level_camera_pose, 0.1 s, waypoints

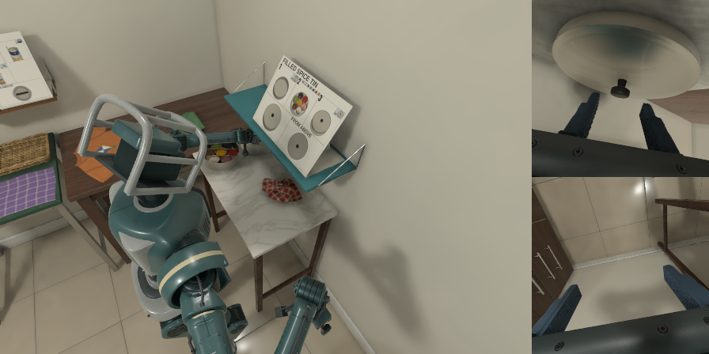R 142 880 265, 14 99 9, -51 0 86, 110. L -50 1017 1213, 32 64 70, -91 0 41, 55. Base. Camera 1084, 1 74 67, 100 -1 0
R536720316514599509449500586110 L487754553532564570409500541055 B500500500

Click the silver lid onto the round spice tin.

R536720316515599509449500586110 L488755553532564570409500541055
